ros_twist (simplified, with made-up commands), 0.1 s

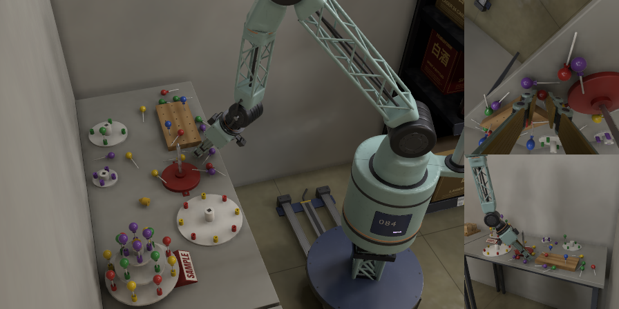R -55 -699 31, -26 -51 -82, 89 -46 0, 23. Base. Camera 1372 -430 1397, -72 -7 -69, -11 99 0

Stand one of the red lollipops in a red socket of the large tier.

twist: {linear: {x: 0.010, y: 0.001, z: 0.060}, angular: {x: 0.04, y: -0.03, z: 0.00}}
gripper: {position: 0.000}
cmd_vel: {linear: {x: 0.000, y: 0.000}, angular: {z: 0.00}}
